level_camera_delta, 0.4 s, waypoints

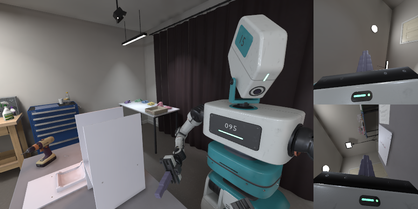R -8 466 435, -47 7 -88, 34 93 -10, 0. L 215 281 171, -14 -80 -58, 26 54 -80, 0. Base. Camera 703, -1 22 98, 100 3 0

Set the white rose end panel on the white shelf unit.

R500543500 L500543500500500500500 B500500500
